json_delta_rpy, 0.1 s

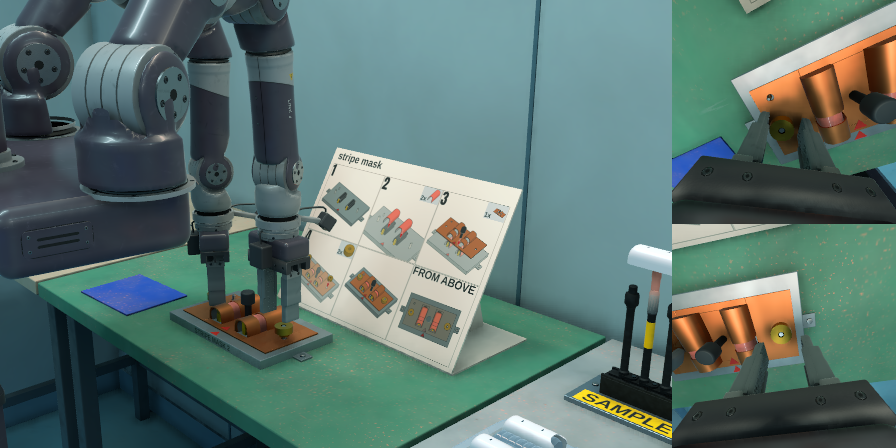R 347 -24 74, -2 -1 -100, 14 -99 1, 44. L 335 165 41, 1 0 -100, -46 -89 0, 39. Base. Camera -299 -1087 595, 55 78 -29, 82 -58 0

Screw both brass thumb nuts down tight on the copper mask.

{"right": {"position": {"x": 0.0, "y": -0.1, "z": -0.4}}}
